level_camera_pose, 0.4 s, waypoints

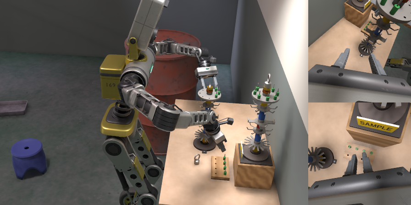R 318 1063 1367, 41 90 14, 34 -1 -94, 16. L 304 958 1734, 19 68 -70, -97 0 -26, 56. Base. Camera 1205, 0 52 86, 100 -1 0
R579766592541590514534499406016 L576739683519568430403500474056 B500500500

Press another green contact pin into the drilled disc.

R581779589548587513526500403016
